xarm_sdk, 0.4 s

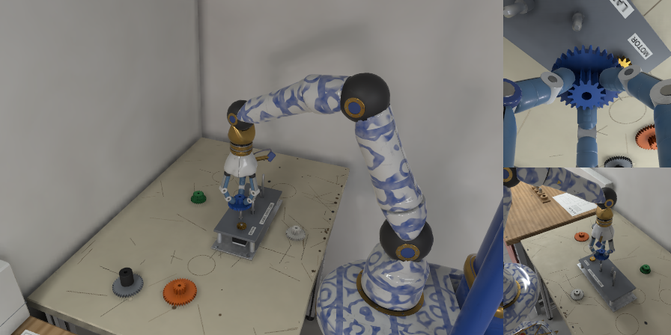R 471 -159 133, -1 0 -100, -8 100 0, 26, tips 0 -20 146, 18 10 146, -19 11 146. Base. Camera 293 730 785, 14 -84 -52, -98 -19 4
arm.set_servo_cartesian([471.4, -158.8, 132.6, 179.9, -0.4, -175.4])
arm.set_gripper_position(154)
arm.move_thumb(0.0, -20.2, 146.1)
arm.move_index(17.7, 10.5, 145.8)
arm.move_middle(-18.9, 10.9, 146.3)
base.move(0.0, 0.0, 0.0)

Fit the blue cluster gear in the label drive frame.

arm.set_servo_cartesian([471.5, -159.4, 130.1, 180.3, -0.2, -175.2])
arm.set_gripper_position(66)
arm.move_thumb(0.0, -11.5, 142.3)
arm.move_index(8.5, 4.7, 141.2)
arm.move_middle(-8.9, 2.9, 141.3)
